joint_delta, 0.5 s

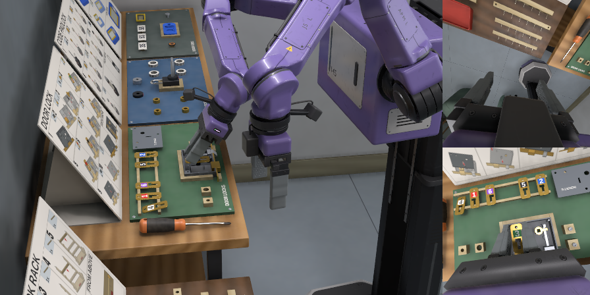R joints 100 30 65 119 -99 -91 -46, 486 -77 50, 54 -9 -84, -15 -99 1, 25. L joints 158 -15 -34 106 49 -77 -19, 447 381 243, 0 0 -100, 0 -100 0, 94. Torso joints 747. Base. Camera 818 1435 993, -22 -83 -51, -96 27 -1

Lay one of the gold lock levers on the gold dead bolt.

R496498497497494504500476 B500500500
